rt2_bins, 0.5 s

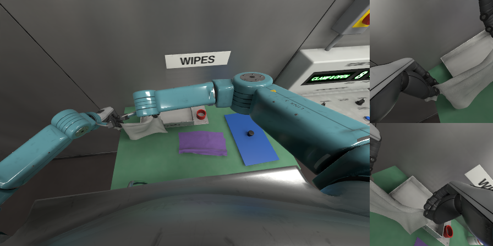R 441 83 204, 1 0 -100, 100 -1 1, 0, tips 16 39 123, 24 53 125, 6 52 125. L 437 262 166, 4 -16 -99, -100 -9 -3, 0, tips 14 -37 126, 24 -48 125, 7 -49 126. Base. Head -7 58. Camera 94 -8 667, 52 -6 -85, -12 -99 0

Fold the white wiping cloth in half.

0 136 122 102 128 128 128 255 128 128 128 128 128 128 128 128 128 141 137 130 158 133 112 255 128 128 128 128 128 128 128 128 128 128 128 128 128 128
